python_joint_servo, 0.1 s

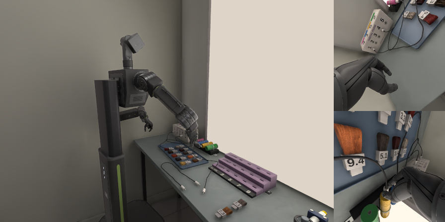R joints 20 53 -63 93 14 -18 -41, 477 -258 55, 74 -28 -61, 8 94 -34, 2, tips 15 29 104, 13 50 106, 6 38 53, -8 36 48, -18 35 43. L joints -26 18 -26 133 162 81 -170, 282 162 121, -11 33 -94, -95 24 20, 14, tips 13 -20 105, 13 -58 105, 6 -37 63, -9 -34 55, -18 -33 49. Torso joints 876. Base. Camera -474 -1055 574, 61 77 -19, 78 -63 -2
right.servo_j([0.344, 0.926, -1.107, 1.615, 0.239, -0.306, -0.708])
right.gripper.move(0.002)
right.move_thumb(0.015, 0.029, 0.104)
right.move_index(0.013, 0.050, 0.106)
right.move_middle(0.006, 0.038, 0.053)
right.move_ring(-0.008, 0.036, 0.048)
right.move_little(-0.018, 0.035, 0.043)
left.servo_j([-0.449, 0.307, -0.455, 2.315, 2.831, 1.407, -2.966])
left.gripper.move(0.014)
left.move_thumb(0.013, -0.020, 0.105)
left.move_index(0.013, -0.058, 0.105)
left.move_middle(0.006, -0.037, 0.063)
left.move_ring(-0.009, -0.034, 0.055)
left.move_little(-0.018, -0.033, 0.049)
torso.move(0.876)
base.move(0.000, 0.000, 0.000)

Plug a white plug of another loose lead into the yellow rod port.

right.servo_j([0.351, 0.923, -1.109, 1.605, 0.242, -0.302, -0.711])
right.gripper.move(0.000)
right.move_thumb(0.013, 0.042, 0.099)
right.move_index(0.016, 0.034, 0.100)
right.move_ring(-0.008, 0.036, 0.047)
left.servo_j([-0.447, 0.307, -0.455, 2.313, 2.832, 1.408, -2.966])
